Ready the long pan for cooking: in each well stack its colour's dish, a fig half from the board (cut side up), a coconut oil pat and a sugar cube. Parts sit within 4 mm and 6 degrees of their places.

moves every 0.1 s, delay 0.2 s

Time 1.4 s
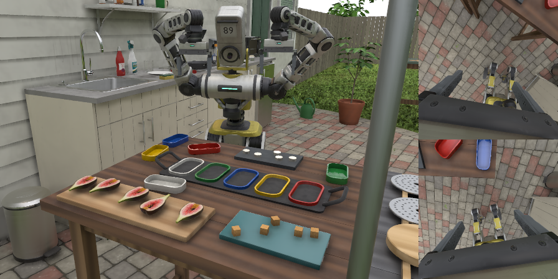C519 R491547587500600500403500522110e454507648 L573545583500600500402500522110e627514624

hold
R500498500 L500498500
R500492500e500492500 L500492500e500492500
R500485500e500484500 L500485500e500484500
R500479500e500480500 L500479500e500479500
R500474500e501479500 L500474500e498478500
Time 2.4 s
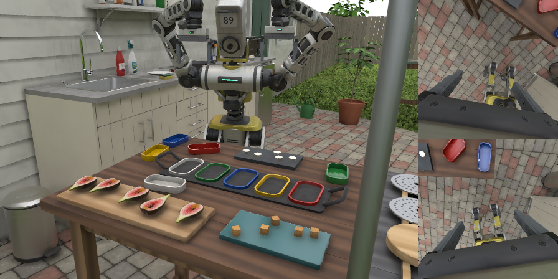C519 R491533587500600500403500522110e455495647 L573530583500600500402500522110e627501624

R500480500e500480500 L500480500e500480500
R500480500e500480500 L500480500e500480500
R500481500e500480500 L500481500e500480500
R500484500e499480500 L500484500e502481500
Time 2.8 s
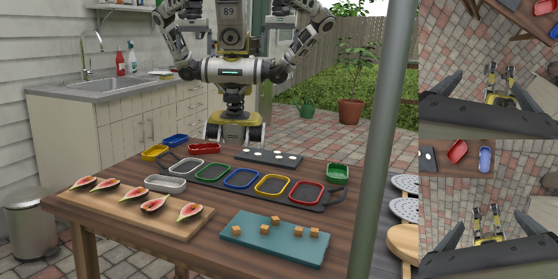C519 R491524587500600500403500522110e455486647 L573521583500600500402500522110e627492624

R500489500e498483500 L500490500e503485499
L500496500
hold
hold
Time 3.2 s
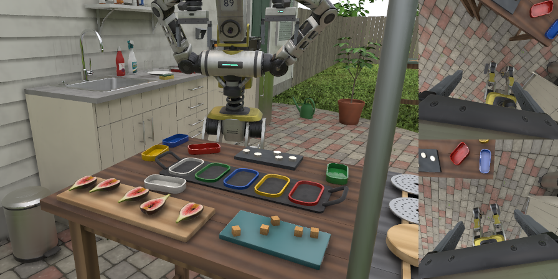C519 R491519587500600500403500522110e454479648 L573517583500600500402500522110e628486624

hold
hold
R505506498501506495500e491507494 L500500500
R511513496502513488500e484511491
R517520494505521481500e482513493
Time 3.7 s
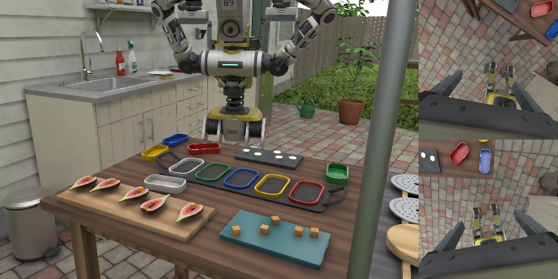C519 R491519587501600500403501524110e453480646 L573517583500600500402500522110e627486624

R523523493508529476500e481513495
R525521492512533474500e480514496
R524517492515535474500e480514497
R523513490518536474500
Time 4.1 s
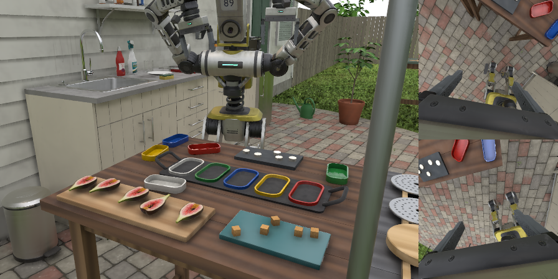C519 R500528584532595503422524558110e444486644 L573517583500600500402500522110e627486624

R521508489520536475500e477521495
R517505486523536475500e479520496
R514502484526536475500e484515499
R510500481528536475500e487513500
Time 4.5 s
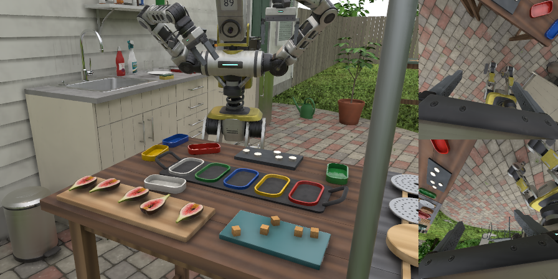C519 R510533580567574500476522594110e435494642 L573517583500600500402500522110e627486624

R506499478530535475500
R501499474532535475500e486517499
R497499472533534475500e486517499
R492500471533533475500e489513500
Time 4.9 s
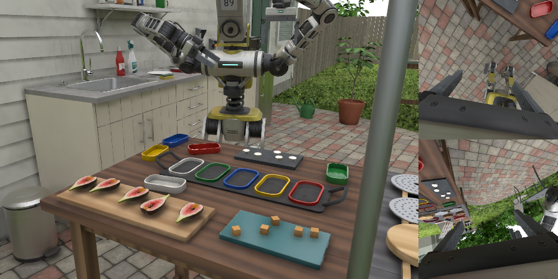C519 R513534569588544480535469588110e430500642 L573517583500600500402500522110e627486624

R487501469534533474500e492510501
R482505467535532473500e494510500
R478507466534532473500
R475510467533532472500
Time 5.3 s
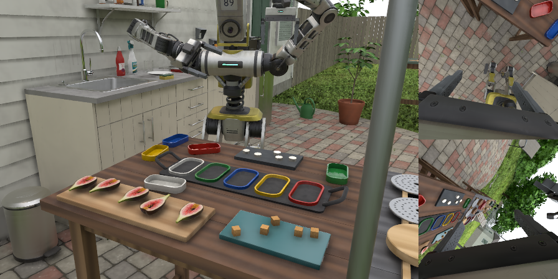C519 R509534557586527457546422543110e426506642 L573517583500600500402500522110e627486624

R471512469533531471500
R468515470532531471500
R466516472531532470500
R465519475530532470500
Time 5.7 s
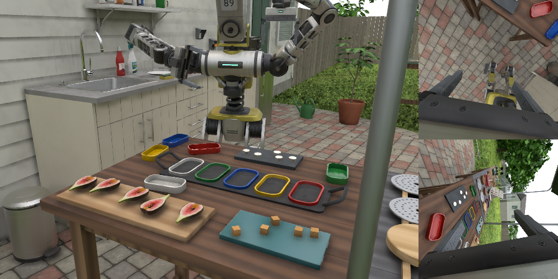C519 R495540541566522428504403474110e423511641 L573517583500600500402500522110e627486624

R464522478529532470500e489532495
R464523482527533469500e490537493
R463525486525534469500e495526494
R464523489523535470500e500516493
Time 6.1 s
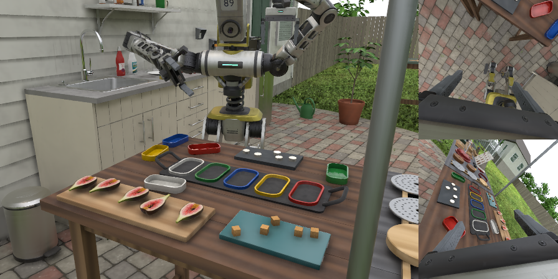C519 R481548532542531415450430449110e419523639 L573517583500600500402500522110e627486624

R467523493523535470500
R471524498522535470500
R473524501520536471500
R477523505519538473500e507501490
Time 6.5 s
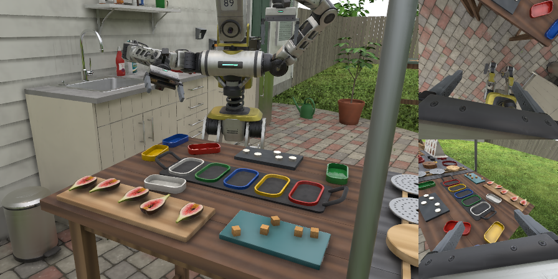C519 R465560528511552416403487479110e420529636 L573517583500600500402500522110e627486624

R482521509519538473500e509497489
R486519513518538474500e510497488
R490517516518538476500
R496515519518538478500
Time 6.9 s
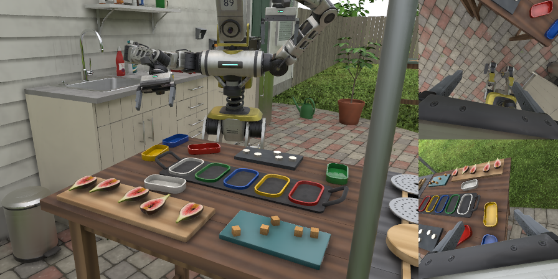C519 R457569531495571430407523530110e423529631 L573517583500600500402500522110e627486624

R500513522518539479500
R505509525518538481500e511495490
R510506527519537483500
R514503528520537485500
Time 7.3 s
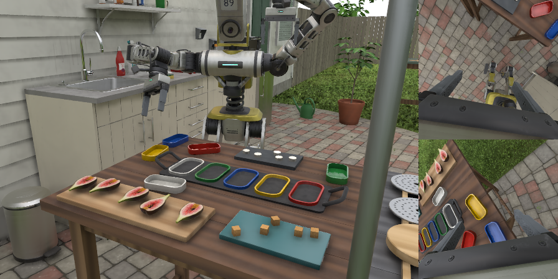C519 R456576542489592462459530586110e428528626 L573517583500600500402500522110e627486624

R516501528521535487500
R514498524517526490500e510495492
R510497517512517494500e507493496
R505497508506509498500
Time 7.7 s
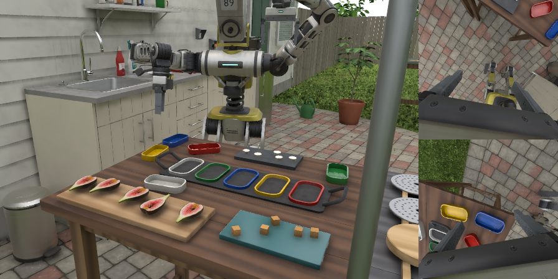C519 R462576554498600495511506599110e433527622 L573517583500600500402500522110e627486624

hold
hold
hold
hold
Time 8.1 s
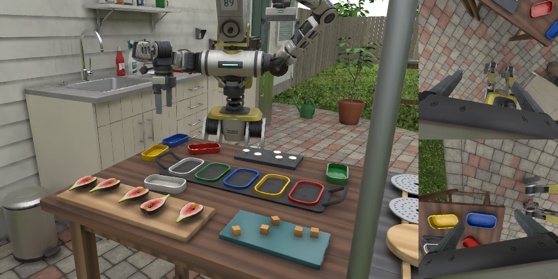C519 R464575556499600500519500598110e434526621 L573517583500600500402500522110e627486624

L503500499500499500500
L508500499499497501500
L514500498498495501500
R500500501 L519501497498493501500e512504510
L524502497498492502500e515506514
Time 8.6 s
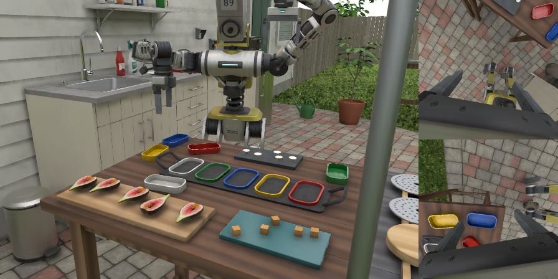C519 R464575556499600500519500598110e434526621 L577517582499600498402499518110e630487625

L528504497498491503500e519510515
L532506497498489504500e522514515
L535509498498488505500e524517516
L536513500498488505500e525521517
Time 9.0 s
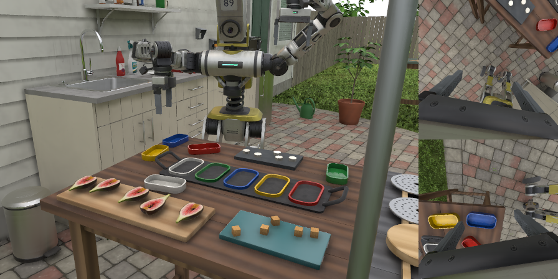C519 R464575556500600500519500598110e434526621 L589518581495600495400495504110e638491631

L535518500499488506500e526525516
L533522500500489507500e525529514
L529527500501490508500e524534511
L523532500502491508500e522538508
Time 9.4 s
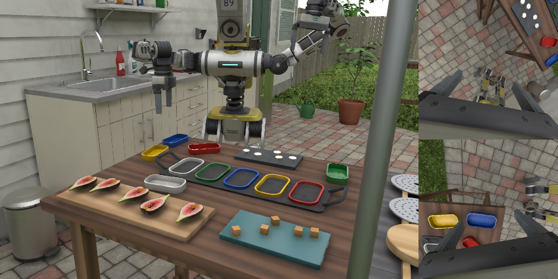C519 R464575556500600500519500598110e434526621 L604526581486599492402485486110e650503638

L515535499502494509500e519541504
L506538498502496509500e516543499
L497539497503499509500e512545492
L486539496503502508500e507544486
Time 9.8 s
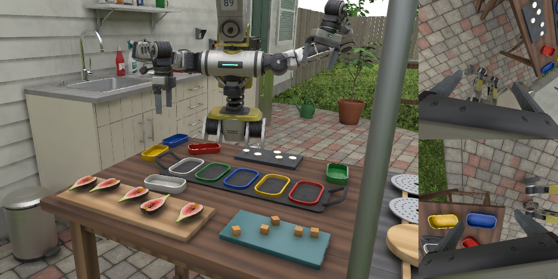C519 R464575556500600500519500598110e434526621 L611542580473596492407472475110e659521640

L475537495503504507500e502542480
L466534496502507506500e497540475
Re500498501 L459530497501510505500e492536470
L453524498499512503500e487530465
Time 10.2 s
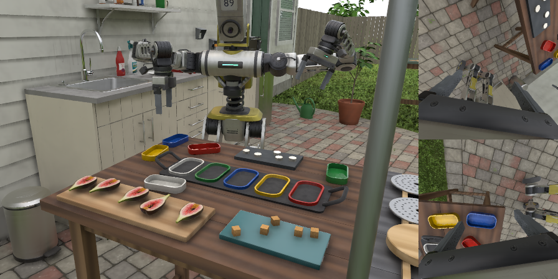C519 R464575556499600500519500598110e434526621 L599560578460592499410461481110e660541631

L444519501498515502500e481526458
L443515505497516500500e477517458
L447511508495516498500e476510461
L450508511494516497500e474502463
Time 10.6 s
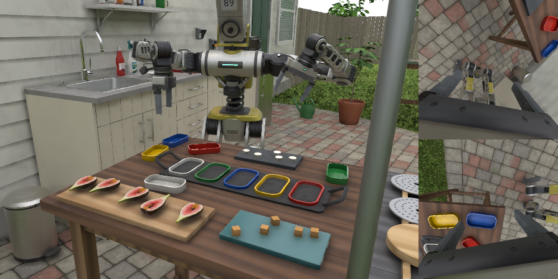C519 R464575556499600500519500598110e434526621 L575568579460592505408460503110e652551614

L453506514493516496500e472496465
L458505516492516495500e471490468
L463505517491515494500e471487471
L469505517491514494500e471485475
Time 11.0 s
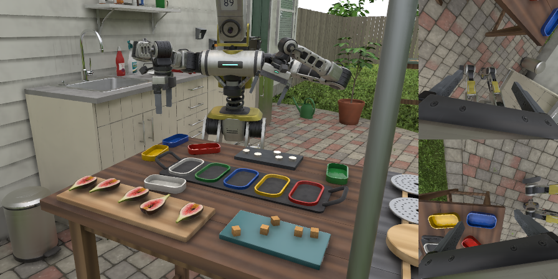C519 R464575556499600500519500598110e434525621 L555570586468595503410469530110e639550598

L474505516491513494500e472483479
Re500499500 L479505514491511493500e474480483
L484505513491510493500e476479486
L488505511492509494500e480481490
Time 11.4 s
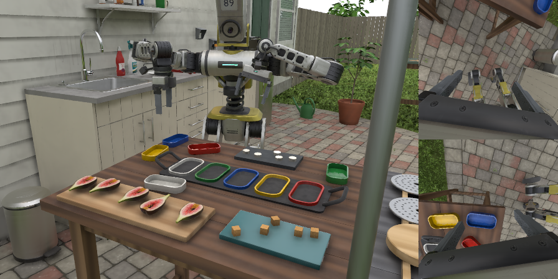C519 R464575556499600500519500598110e434525621 L545573592477597496414482548110e626542588

L491504509493508495500e483483493
L494503507494506496500e486486495
L496503505495505496500e489491495
L498503503497504497500e493494497
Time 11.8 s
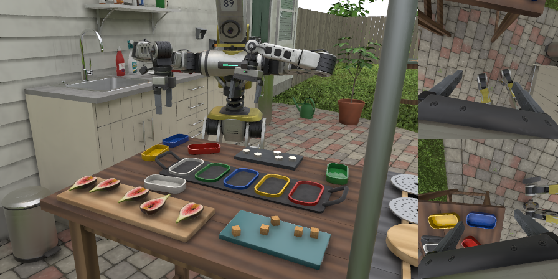C519 R464575556499600500519500598110e434525621 L541575597485598486420497560110e618535584

L499502502
L499500501499500500500
hold
hold
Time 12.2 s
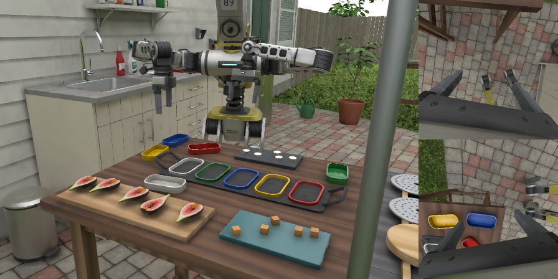C519 R464575556499600500519500598110e434525621 L540575597487598483422500562110e615533584

hold
B502500503
B506500510
B512500519
B518500528
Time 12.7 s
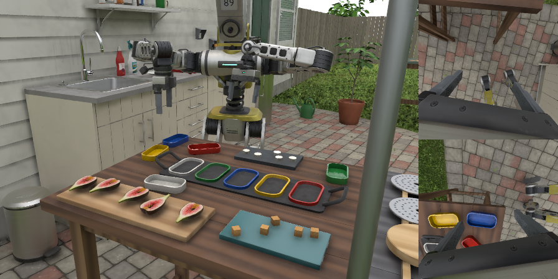C519 R465575554500600500517500598110e434525619 L541575596487598483421500561110e616533584

R501501498 B523501536
L501501500 B527501544
B531502550
R501500500 B536502557
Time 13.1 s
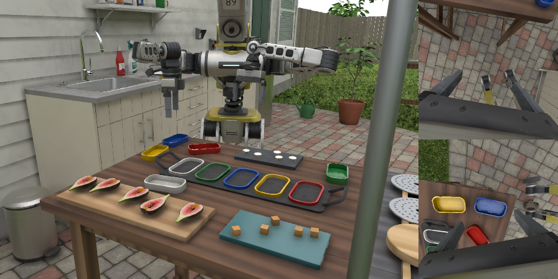C519 R477575537500600500507500600110e440525598 L548575588489598482415500552110e624533583

B540502563
B542502568
B544503572
B547504575
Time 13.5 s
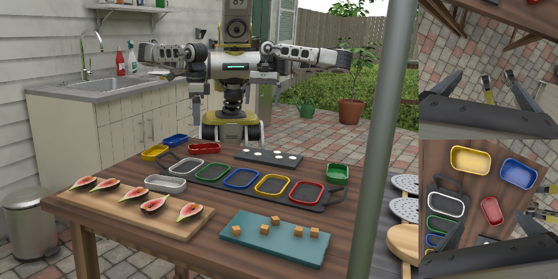C519 R503575511500600500488500599110e454525564 L563575574492598480406500535110e638533585

L501500500 B549504578
B550504579
R501500500 B550503580
B550503580
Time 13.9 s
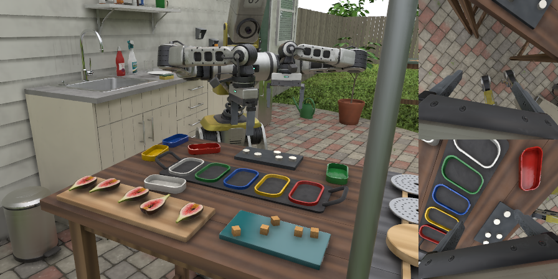C519 R541575486500600500464500593110e482525526 L584575562497598479401500512110e655533590

B549504579
B547504576
B545503573
B543503570
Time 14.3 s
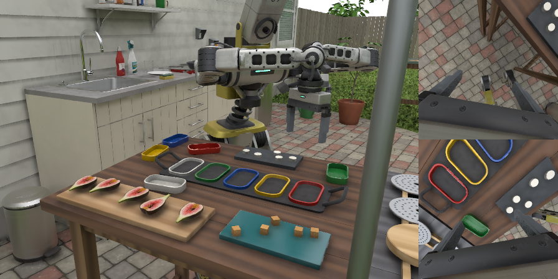C519 R591575470499600500440500580110e518525496 L612575555503598479401500485110e671533600

B541503565
B537502559
R499499500 B533501553
R498499500 B529501547
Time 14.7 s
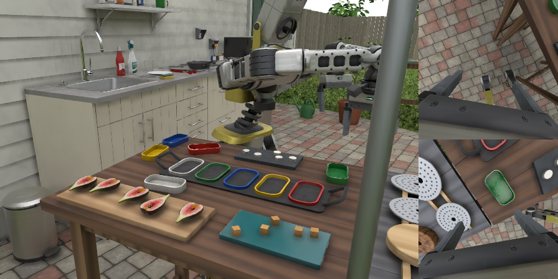C519 R628575467499600500426500567110e553525477 L632575555507598480406500466110e681533610

B524501539
L500500500 B519501531
B514500523
B509500514
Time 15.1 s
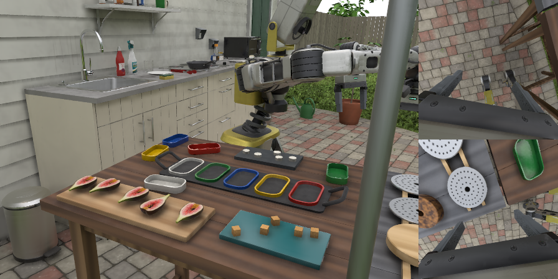C519 R647575469500600500419500559110e576525470 L643575556509598481410500456110e687533618

R498500499 L499500499 B504500506
B501500498
B501500490
B503500482
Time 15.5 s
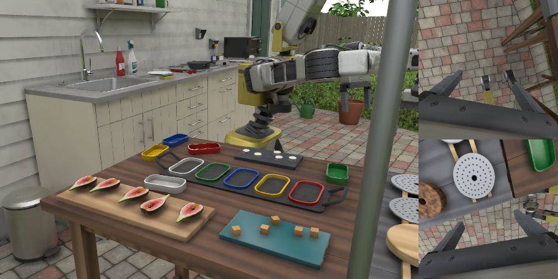C519 R652575469500600499418500557110e580525468 L645575556510598481411500454110e688533619

B505500475
L500500499 B506500468
B507499461
R499500499 B508499454
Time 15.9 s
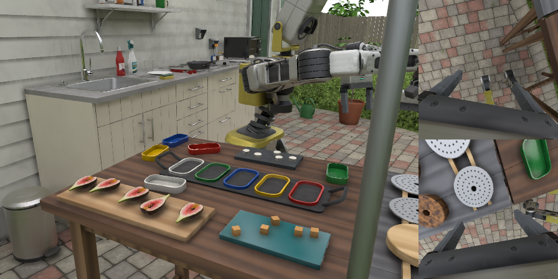C519 R644575462500600499422500563110e573525467 L644575549508598480408500461110e691533609

L500500499501501500500 B509500448
B510500442
L500500500500500500500 B511499437
B512499433
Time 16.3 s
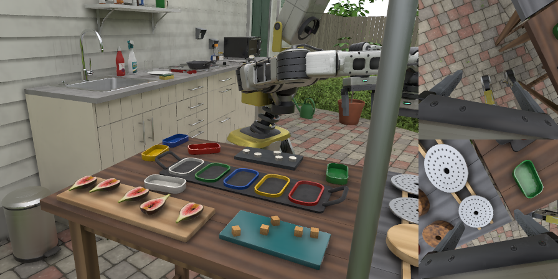C519 R627575449500600499433500574110e556525465 L640575535505598480403500477110e697533586

B512499429
B513499425
R499500500 B513499422
B513499421
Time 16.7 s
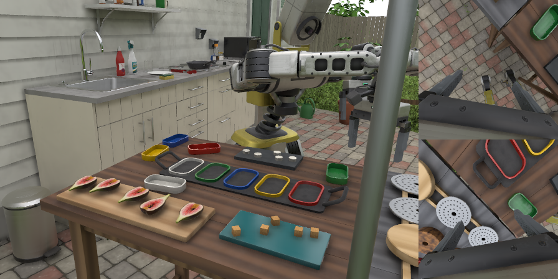C519 R599575437500600500451500587110e534525467 L632575518500598479400500498110e698533555

R500500500500501500500 B514499420
B514499419
R500500500 B514499418
B514499419
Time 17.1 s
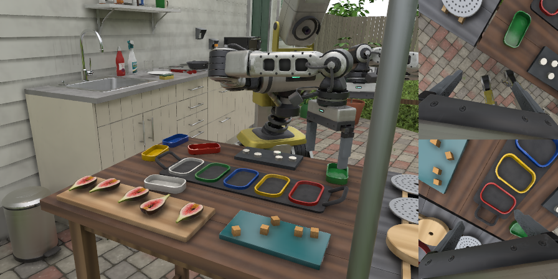C519 R566575430500600500475500597110e511525476 L617575500495598480403500523110e691533520

B513499421
B513499424
B513499426
B512499429
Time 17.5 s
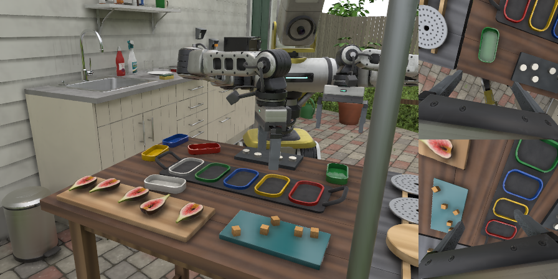C519 R529575432500600500502500600110e490525490 L597575486490598482413500549110e675533489

B511500434
B510500439
R501500500 B510499444
B509499450
